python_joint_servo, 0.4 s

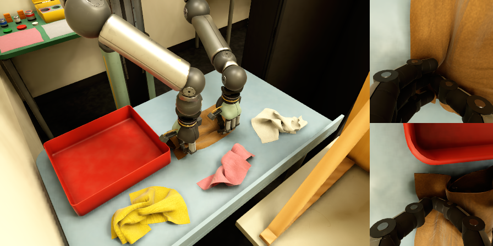R joints 64 11 -109 55 -61 -4 -44, 509 -109 19, -11 0 -99, -99 0 11, 0, tips 0 -7 144, 23 87 141, 0 5 148, -23 82 143. L joints 16 -7 -17 65 -2 -86 21, 516 71 20, -7 0 -100, -100 0 7, 0, tips 0 8 145, 23 -2 145, 0 -9 148, -23 -2 145. Torso joints 916. Base. Camera 974 -440 714, -58 41 -70, 60 80 -2
right.servo_j([1.109, 0.189, -1.895, 0.953, -1.061, -0.071, -0.770])
right.gripper.move(0.000)
right.move_thumb(0.000, -0.007, 0.144)
right.move_index(0.023, 0.087, 0.141)
right.move_middle(0.000, 0.005, 0.148)
right.move_ring(-0.023, 0.082, 0.143)
left.servo_j([0.285, -0.114, -0.297, 1.140, -0.040, -1.503, 0.360])
left.gripper.move(0.000)
left.move_thumb(0.000, 0.008, 0.145)
left.move_index(0.023, -0.002, 0.145)
left.move_middle(0.000, -0.009, 0.148)
left.move_ring(-0.023, -0.002, 0.145)
torso.move(0.916)
base.move(0.000, 0.000, 0.000)

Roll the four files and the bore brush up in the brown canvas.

right.servo_j([1.112, 0.192, -1.894, 0.961, -1.062, -0.076, -0.765])
right.move_thumb(0.000, 0.001, 0.141)
right.move_middle(0.000, -0.010, 0.140)
right.move_ring(-0.023, 0.077, 0.145)
left.servo_j([0.285, -0.114, -0.295, 1.141, -0.041, -1.509, 0.359])
left.move_thumb(0.000, -0.001, 0.142)
left.move_index(0.023, -0.001, 0.145)
left.move_middle(0.000, -0.001, 0.145)
left.move_ring(-0.023, -0.001, 0.145)
